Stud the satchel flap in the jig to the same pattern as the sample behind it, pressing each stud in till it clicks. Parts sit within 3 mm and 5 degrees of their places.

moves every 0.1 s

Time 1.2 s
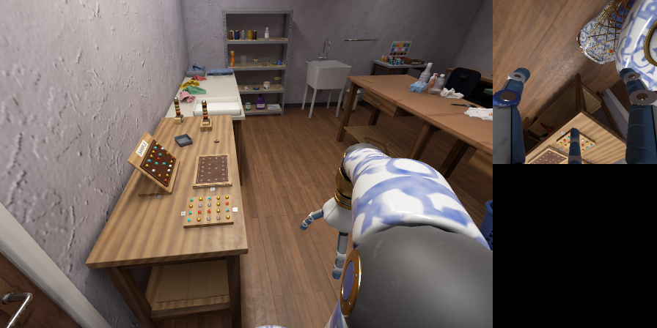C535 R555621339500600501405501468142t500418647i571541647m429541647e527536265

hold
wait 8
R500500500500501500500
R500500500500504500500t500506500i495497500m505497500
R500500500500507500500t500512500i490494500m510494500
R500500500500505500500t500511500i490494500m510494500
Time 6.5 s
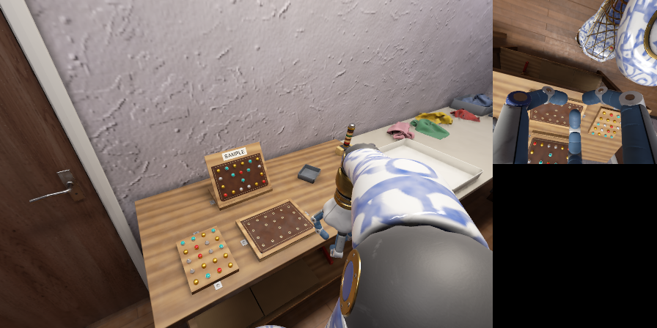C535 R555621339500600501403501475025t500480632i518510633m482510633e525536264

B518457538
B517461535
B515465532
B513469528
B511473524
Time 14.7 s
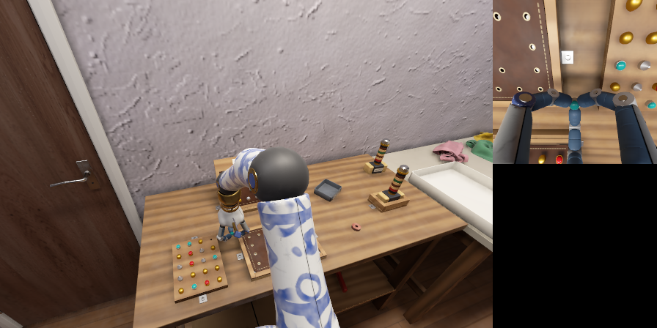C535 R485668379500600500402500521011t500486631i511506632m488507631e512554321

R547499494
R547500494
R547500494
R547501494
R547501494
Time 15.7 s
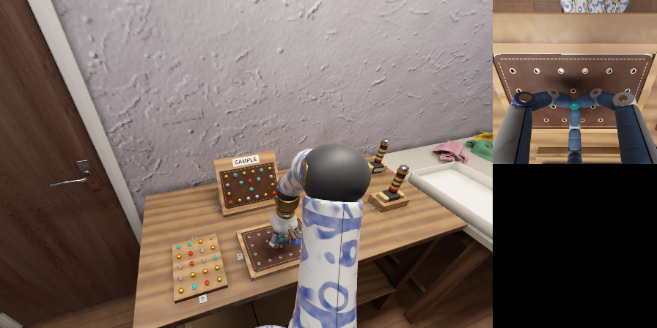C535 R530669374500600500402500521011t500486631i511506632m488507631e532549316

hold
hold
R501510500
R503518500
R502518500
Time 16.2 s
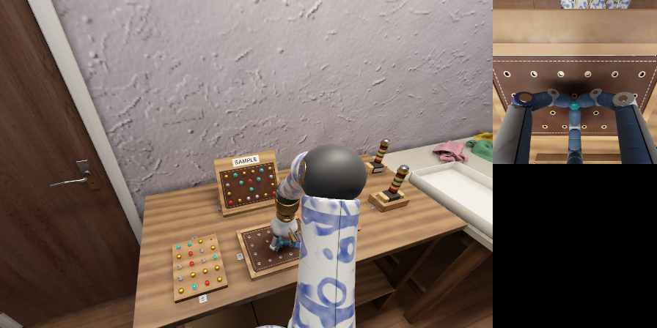C535 R531674374500600500402500521011t500486631i511506632m488507631e532551318

R501513499
R500507499
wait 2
Rt500506497i492495494m509495494
R500499500t500502499i497498498m503498498
Rt500499500i501500500m499500500
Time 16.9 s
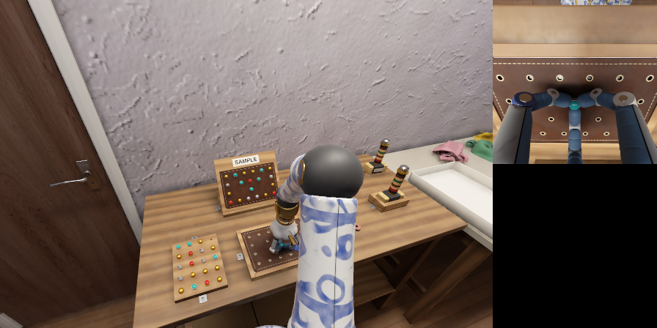C535 R531677374500600500402500521011t500486632i512506632m488507631e532552320

Rt500499500i501501500m499501500
R500499500t500498500i501501500m499501500
R500498500t500498500i502501500m498501500
R500495500t500496499i503502499m497502499
R500492500t500503501i498499501m502499501
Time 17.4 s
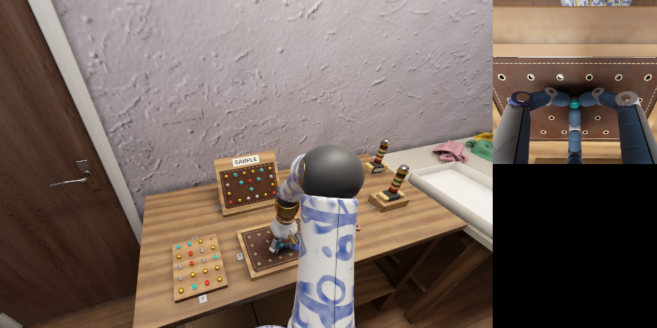C535 R531675374500600500402500521018t500483632i514508632m486508632e532552319

R500491500t500505501i497498501
R500492500
Rt500505500i495498500m504498500
Rt500505500i495498500m505497500
Ri495497500
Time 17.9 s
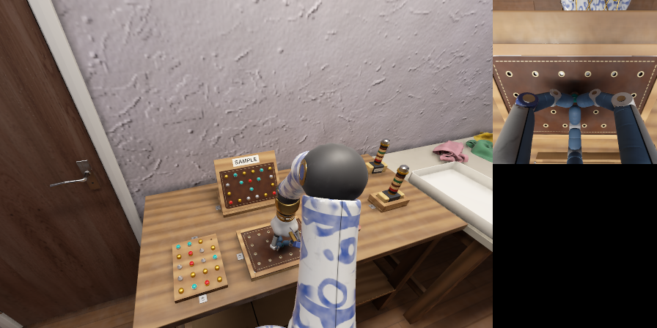C535 R531672374500600500402500521006t500490633i509506633m490506633e532551318

Rt500505500i495497500m505497500
R500502500t500505500i496497500m505497500
R500506500t500502498i496498497m504498497
R500511500t500503497i495497496m505497496
R500515500t500505497i493496495m507496495
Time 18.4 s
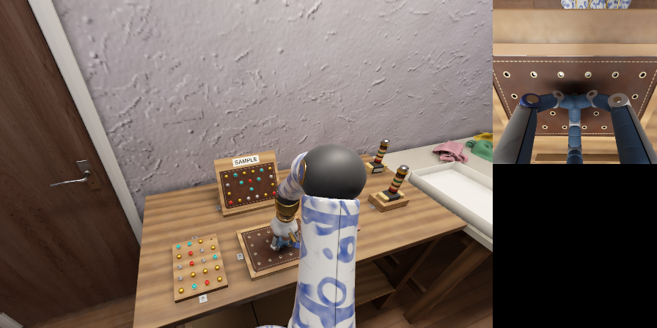C535 R531674374500600501402500521000t500493632i507504632m493504632e532551319

R501514500t500508496i488493493m512494493
Rt500511495i484492490m515492490
hold
Rt500510495
R501510500i485491490
R501499500t500504497i490495494m509495494
R499488500t500493500i502501499m498502499
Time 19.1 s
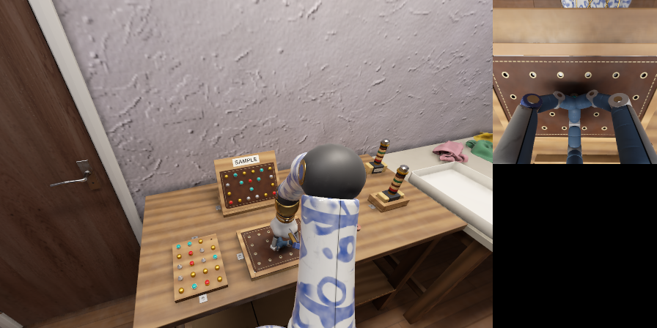C535 R531674374500600500402500521000t500494632i507504632m493503632e532551318

R488484501t500486501i510506500m490507500
R476488501t500487502i511506501m489507501
R464494503
R456497503t500497500
R453498502
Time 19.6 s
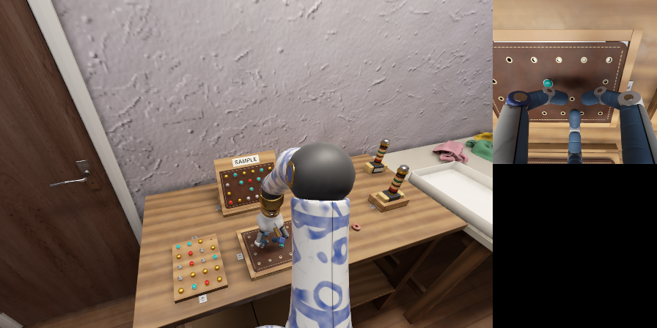C535 R516668375500600500402500521024t500480633i517510633m483510633e526550316

R453499503i501501500
R453500504
R453500503
R453500503
R454500503
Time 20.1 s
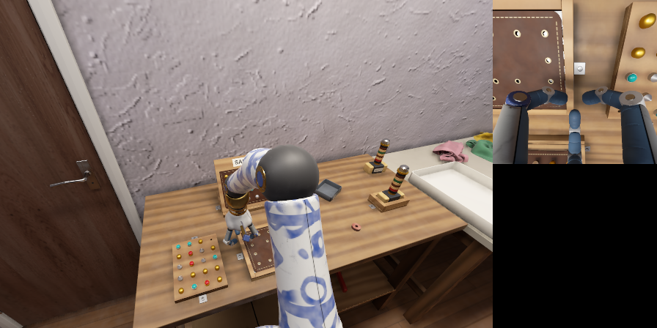C535 R490668376501600500402501521025t500480632i518510633m482510633e514553319

R454500503
R453501503
R453502503
R454502503
R461502503
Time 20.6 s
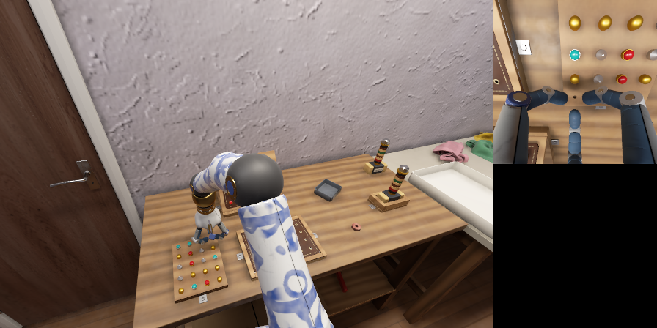C535 R464669378500600500402501521025t500480632i518510633m482510633e502559323

R471503502
R484502501
hold
R500500500
hold
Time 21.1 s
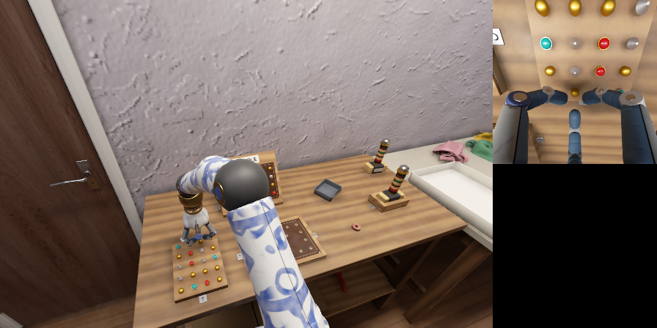C535 R455670378500600500402500521025t500480632i518510633m482510633e497562324

R500501500
R501509500
R501518499
R501517499
R500512499t500503500i497498500m503499500
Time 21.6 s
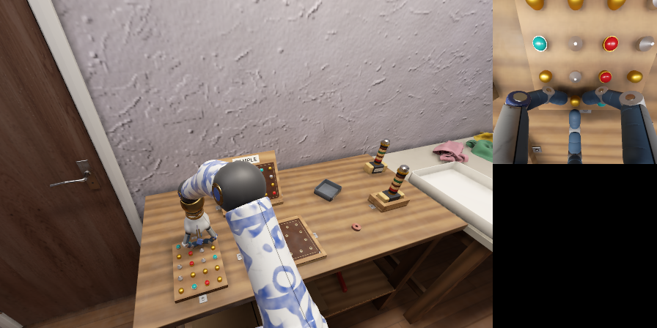C535 R456676378500600500402500521025t500480632i518510633m482510633e497565326

R500507500t500505500i495497500m505497500
hold
Rt500504500i495497500m504497500
Rt500504500i496498500m504498500
Ri496498500m504498500
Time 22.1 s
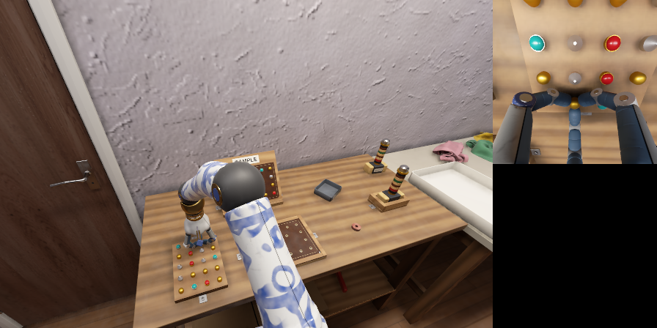C535 R456677378500600500402500521013t500485633i512507633m487507633e496565327

Rt500501499i497498498m503498498
Rt500504496i492495494m508496494
Rt500508494i488493490m512493490
R500498500t500508494i488493490m512493490
R500494500
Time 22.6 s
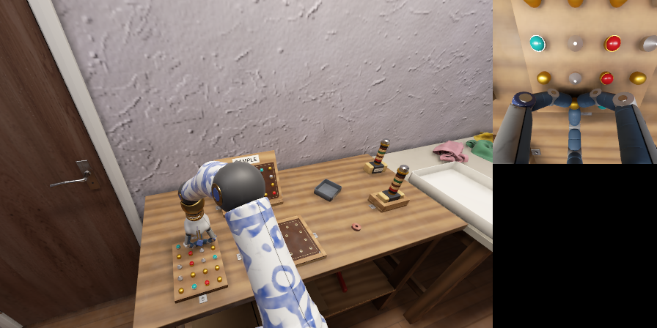C535 R456677378500600500402500521011t500486632i511506632m488506632e496565327

R500486500m512494491
R502480500
R513481498
R526487497
R539493496
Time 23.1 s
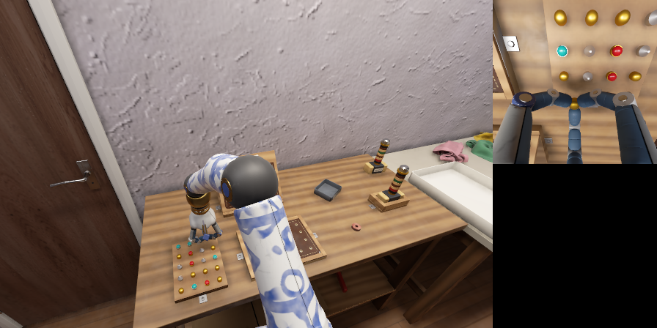C535 R461669377500600500402500521011t500486631i511506632m488506632e501560323

R548497495
R551498495
R551498495
R551499495
R551500494
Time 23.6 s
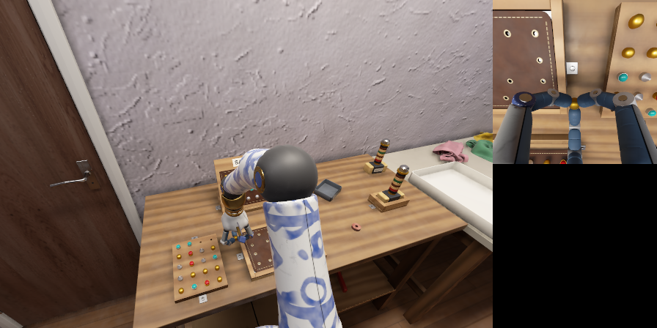C535 R492668375500600500402499521011t500486631i511506632m488506632e515552318

R551499494
R550499495
R550500495
R550500495
R551501495
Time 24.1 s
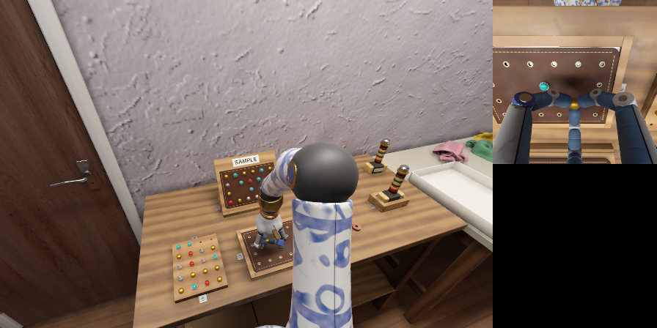C535 R520668372500600500402500521011t500486631i511506632m488506632e527548314

R551501495499500500500
R550501495
R549502495
R542502496
R532502497
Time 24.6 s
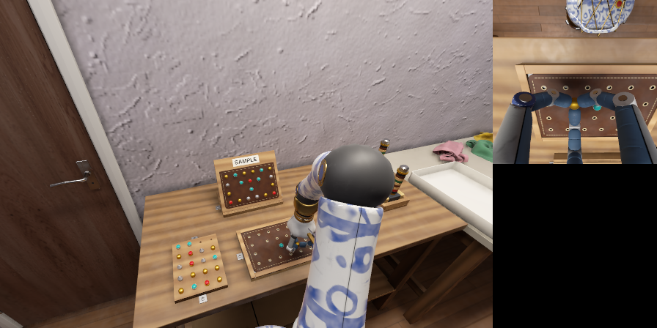C535 R544669370499600500402499521011t500486631i511506632m488506632e538548313

R517502499
R505501500
hold
hold
R499508500
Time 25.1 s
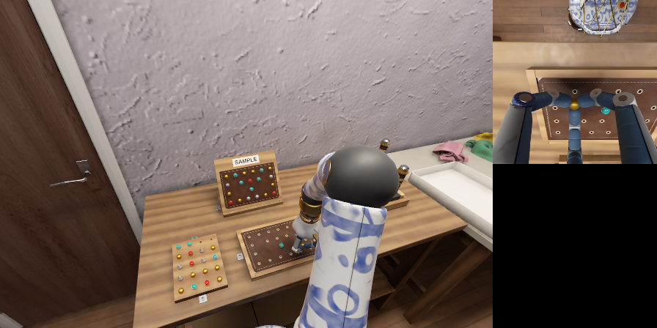C535 R548669370500600500402500521011t500486631i511506632m488506632e540549313

R500517499
R500517499
R500513500
R500507500
hold
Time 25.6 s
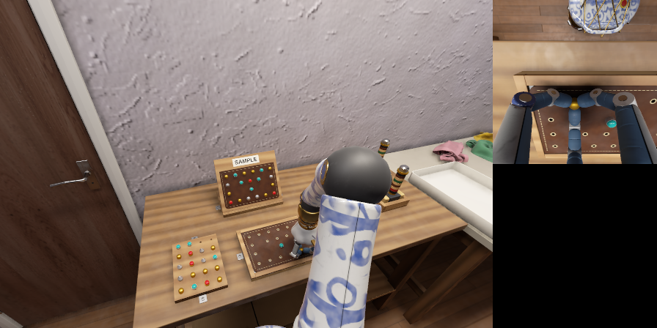C535 R548677370500600500402500521011t500486631i511506632m488506632e541552317

hold
R500499500t500504497i494496496m506496496
Rt500501500i499500500m501500500
Rt500499500i501501500m499501500
Rt500498500i501501500m499501500
R500499500t500497499i502501499m498501499
R500498500t500497500i502501500
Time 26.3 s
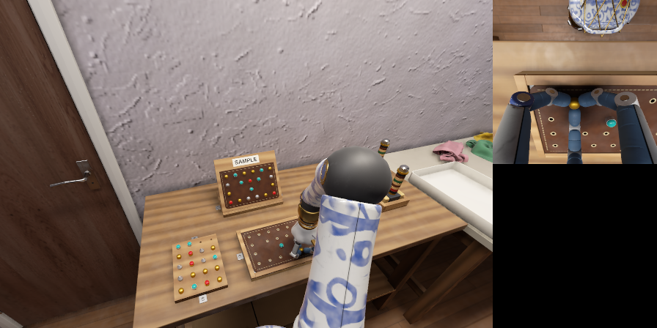C535 R548676369500600500402500521015t500484632i513508632m487507632e541552317

R500495500t500497500i503502500m497502500
R500492500t500502501i498499501m502499501
R500491500t500505501i496498501
R500492500m504498501
Rt500504500i496497500m504498500
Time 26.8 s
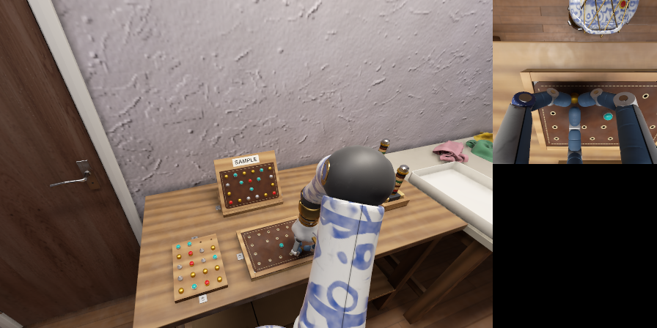C535 R548673369500600500402500521012t500486632i511507633m488507633e540550315

Rt500504500i495497500m504498500
Rt500504500i495497500m505498500
Rt500504500i495497499m504498500
R500502500t500504500i496498499m504497500
R500506500t500505500m504497499
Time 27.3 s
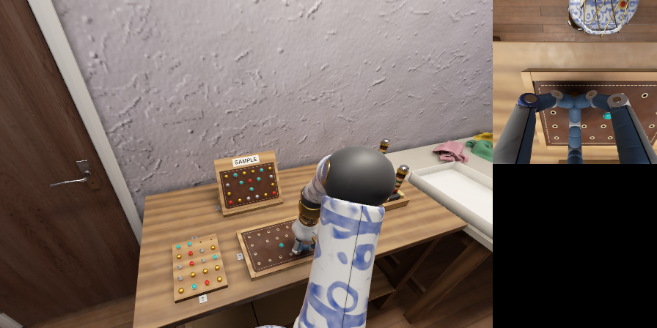C535 R548673370500600500402500521000t500491633i506504633m493504633e540550315

R500511500t500501499m502499498
R501514500t500502498i495497497m504498497
R500514500t500506496i491495494m509495494
Rt500509495i486492491m513493491
Rt500510495i485492491m514492491
